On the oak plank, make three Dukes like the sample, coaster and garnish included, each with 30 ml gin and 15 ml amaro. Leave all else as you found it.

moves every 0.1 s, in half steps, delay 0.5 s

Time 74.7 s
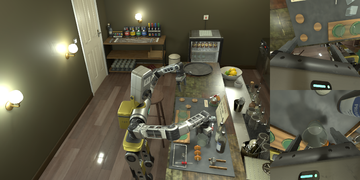C532 R600796529500600500553500416099e539738491 L587763655517598489446500416110e532746703

hold
hold
hold
hold
R500500500500500500493
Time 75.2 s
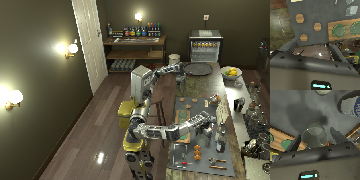C532 R600797529500600500553500415098e539738491 L587763655517598489446500416110e532746703

hold
R500500500500500500493
hold
R500500500500500500493
R500500500500500500504
hold
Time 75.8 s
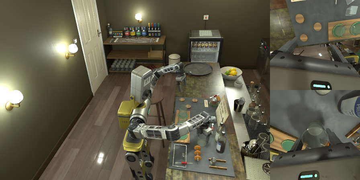C532 R600797529500600500553500415074e539738491 L587763655517598489446500416110e532746703

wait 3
R500476500
R494452503
R469444521
R441456539e475464489
R423472551e473466487
R417488555e477472489
R415494556500500500500
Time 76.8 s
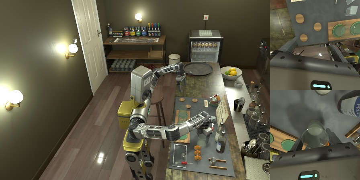C532 R600796529499600500553500415073e539738491 L587763655517598489446500416110e532746703

R415496554
R428496548
R443496538
R463498524
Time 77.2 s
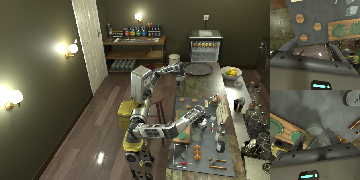C532 R589786536500600500553500415073e535731489 L587763655517598489446500416110e532747703

R480498514e496490503
R491498507
R496498503
hold
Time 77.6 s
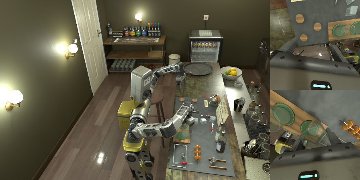C532 R572786547501600500553499415073e531727488 L587763655517598489446500416110e532746703

hold
R500518502
R502536504
R502538502
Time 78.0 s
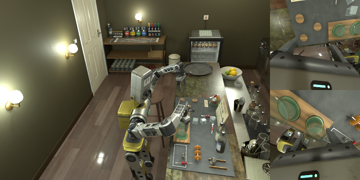C532 R567785551500600500553500415073e531725489 L587763655517598489446500416110e532747703

R502524500
R500512500
R500504500
R500502500
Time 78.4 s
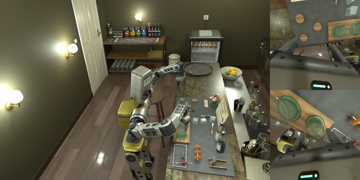C532 R566787551500600500553500415073e531726489 L587763655517598489446500416110e532746703

R500502500500500500521
hold
hold
hold
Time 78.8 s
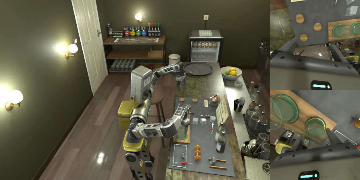C532 R567793552500600500553500415073e533728489 L587763655517598489446500416110e532746703

hold
hold
R500474500 L505510476500498502500
R498448498e486476502 L512518451502496504490
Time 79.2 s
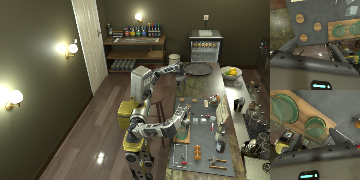C532 R567793552500600500553500415094e533728489 L587763655517598489446500416110e532746703

R491426489502496498500e471470490 L517528427503494506500
R483420478507492495500e459474473 L521534412503494506484e547460459
R465432460512486487500 L522534404503494506500
R449452442516482484505 L522534404503492508489
R444464433518480482500 L522536404503492508500
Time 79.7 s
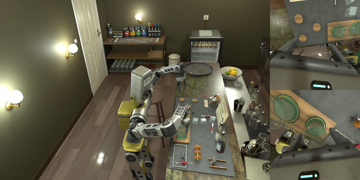C532 R567789552500600500553500415094e532728489 L588764652517598489447499415110e533746702

R444466433518478480510 L524536404503494506489
R441466435518478480500 L524534404503494506500e556476422
R439466434518478482516 L521534406503494506494e552480416
R440466432520476482500 L521534406503492506500e551490411
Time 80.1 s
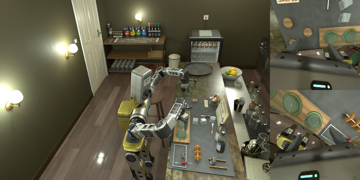C532 R561774546507600506560501420094e523723482 L592771634512599493451499413079e543738694

R443466435518478482500 L521536408503492506500e547498409
R452470446516482486500 L520530418503494506500e536500418
R461476457511486489500 L516524435502496504500
R475484473507490493500 L511516459502498502500
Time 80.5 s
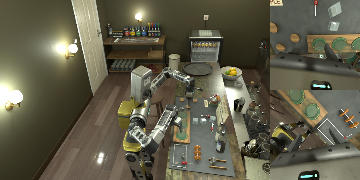C532 R549767531519596522572502431099e502732463 L597779613506600496456499410061e556733679

R486492484505494495500 L505508476500498502500
R493496493 L503504488
hold
R500498500 L502500498
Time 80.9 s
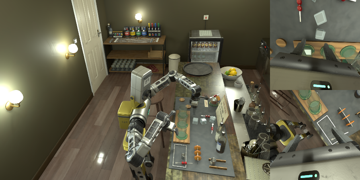C532 R537760518526589538582501442110e480747455 L602786594501600499460500408062e566732660

hold
hold
hold
L498522502502498500500
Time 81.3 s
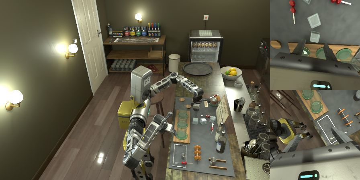C532 R534758515527587542584500446110e474752454 L603788590499600500462499408062e568733653

L498546504
L498556502500498500500
L500550502
L500538502
L500524500
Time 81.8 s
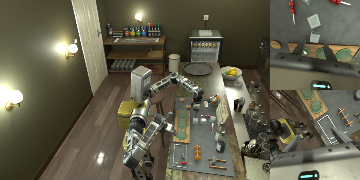C532 R534758515527587541584500445110e474752454 L603788589500600499462499408062e568733653

L498512500
L500506500e498494498
Le498492498
hold
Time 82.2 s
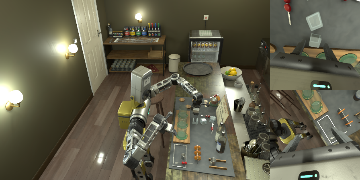C532 R534758515527587541584500445110e474752454 L603799590500600500463500407062e570737654

hold
L500500500500498500485
hold
hold
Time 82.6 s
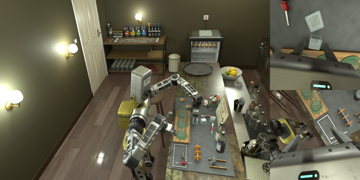C532 R534758515527587541584500445110e474752454 L603801590500600500463500407062e570738654

hold
hold
hold
L500500500500500500496
